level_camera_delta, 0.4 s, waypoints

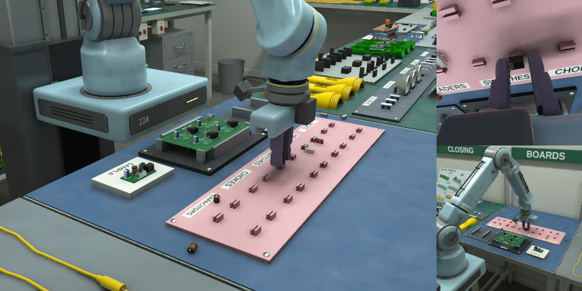R 105 295 683, 0 100 0, -55 1 -83, 20. Base. Camera 319, 0 38 92, 100 0 0

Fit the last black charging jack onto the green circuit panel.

R500500500500499501480 B500501500
